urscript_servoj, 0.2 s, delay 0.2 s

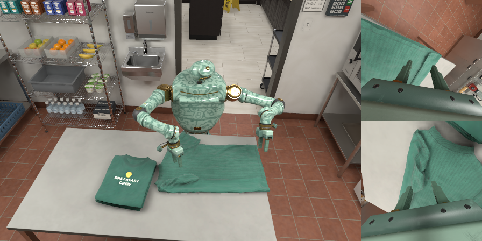R joints 110 30 -85 80 -121 101 74, 632 -138 145, 21 16 -96, -79 -55 -26, 48. L joints 63 76 -32 122 107 -105 -2, 513 380 143, 50 -2 -87, 83 29 47, 48. Torso joints 224. Base. Camera 1569 -104 1297, -75 -1 -66, -1 100 0
servoj([1.9218, 0.5210, -1.4874, 1.3965, -2.1090, 1.7704, 1.2976]) # right
rq_move(143) # right
servoj([1.0971, 1.3262, -0.5547, 2.1247, 1.8625, -1.8260, -0.0313]) # left
rq_move(143) # left
set_torso([0.224])
set_base([0.000, 0.000, 0.0000])

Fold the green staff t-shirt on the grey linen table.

servoj([1.9116, 0.4297, -1.5558, 1.3175, -2.0946, 1.8211, 1.2095]) # right
rq_move(171) # right
servoj([1.0965, 1.3262, -0.5545, 2.1241, 1.8619, -1.8248, -0.0328]) # left
